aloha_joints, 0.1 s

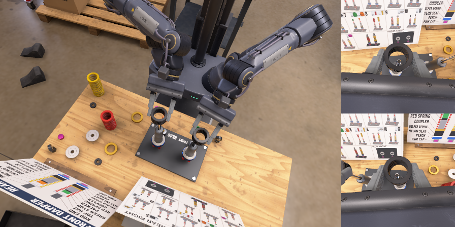R joints 2 27 61 92 -73 69 62, 513 -6 305, 71 10 -70, 14 -99 0, 51. L joints 23 5 49 104 -46 41 35, 512 143 280, 71 -11 -70, -15 -99 0, 52. Torso joints 374. Base. Camera 799 99 916, -45 -11 -89, -39 92 8
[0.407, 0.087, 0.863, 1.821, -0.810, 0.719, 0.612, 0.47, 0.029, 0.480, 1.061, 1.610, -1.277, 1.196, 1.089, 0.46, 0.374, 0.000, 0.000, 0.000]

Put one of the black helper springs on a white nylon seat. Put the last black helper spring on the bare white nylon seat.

[0.384, 0.101, 0.864, 1.822, -0.852, 0.730, 0.667, 0.37, 0.006, 0.490, 1.052, 1.608, -1.289, 1.202, 1.108, 0.38, 0.374, 0.000, 0.000, 0.000]
